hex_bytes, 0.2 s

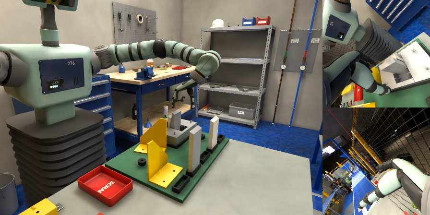R -286 -122 461, 100 8 2, 2 2 -100, 81, tips 13 -10 103, 18 89 104, 3 90 105. L 88 242 779, -3 98 -17, 97 -1 -23, 44, tips 12 -1 105, 12 -78 106, 6 -36 62. Base. Camera 401, 0 30 95, 100 0 0

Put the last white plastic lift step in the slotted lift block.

8017FC80380080080000080080080080080080080080080077C8E080175469F53769A800800800800800800800800800800800800
